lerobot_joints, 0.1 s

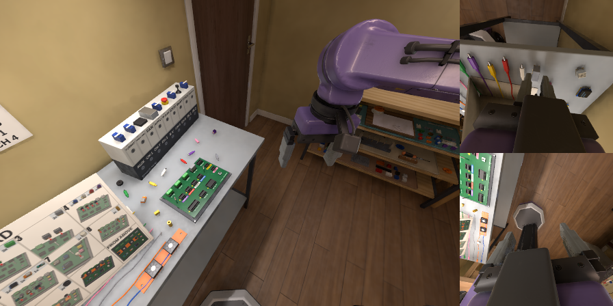R joints 163 44 45 117 -10 -104 83, 381 -186 1241, 0 0 -100, 0 -100 0, 94. L joints 149 59 -78 80 54 -60 43, 111 720 910, 14 -12 -98, 65 76 0, 22. Torso joints 829. Base. Camera 129 -3 1544, 68 -3 -74, -5 -100 0
{"right_j1.pos": 163.2, "right_j2.pos": 44.3, "right_j3.pos": 45.5, "right_j4.pos": 117.2, "right_j5.pos": -10.0, "right_j6.pos": -103.8, "right_j7.pos": 83.3, "right_grip.pos": 100, "left_j1.pos": 149.5, "left_j2.pos": 59.2, "left_j3.pos": -77.7, "left_j4.pos": 80.4, "left_j5.pos": 54.2, "left_j6.pos": -60.0, "left_j7.pos": 43.2, "left_grip.pos": 23, "t1.pos": 828.8, "forward.pos": 0.0, "left.pos": 0.0, "turn_left.pos": 0.0}

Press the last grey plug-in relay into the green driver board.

{"right_j1.pos": 163.2, "right_j2.pos": 44.2, "right_j3.pos": 45.5, "right_j4.pos": 117.2, "right_j5.pos": -10.0, "right_j6.pos": -103.8, "right_j7.pos": 83.3, "right_grip.pos": 100, "left_j1.pos": 148.7, "left_j2.pos": 61.0, "left_j3.pos": -76.2, "left_j4.pos": 79.7, "left_j5.pos": 53.5, "left_j6.pos": -58.3, "left_j7.pos": 42.6, "left_grip.pos": 28, "t1.pos": 828.7, "forward.pos": 0.0, "left.pos": 0.0, "turn_left.pos": 0.0}
